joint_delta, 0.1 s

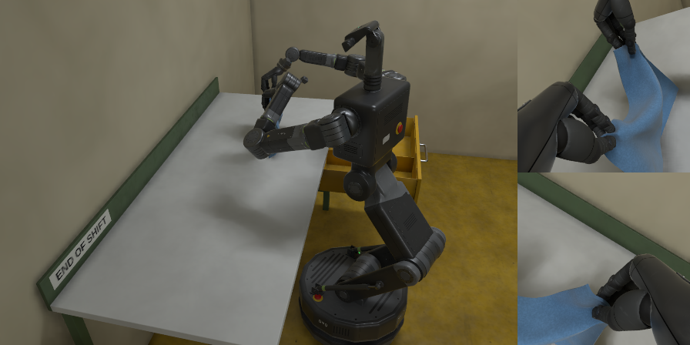R joints 87 37 -75 69 97 -60 0, 620 -147 1028, -10 25 -96, 84 54 5, 0, tips 14 39 126, 20 54 126, 3 51 127, -13 47 122, -28 49 110. L joints 67 13 -57 110 28 -100 55, 491 -23 1034, 17 -4 -98, -96 22 -18, 1, tips 14 -36 125, 20 -52 126, 4 -52 126, -13 -47 122, -28 -49 109. Torso joints 302. Base. Camera -687 1401 1932, 56 -62 -56, -76 -65 -5

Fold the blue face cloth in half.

R494501541433551506447500t504527489i500484494m502489494r500500500l500501500 L559493490412521538501499t503476490i499515494m500506497r500500500l500499500 B500500500
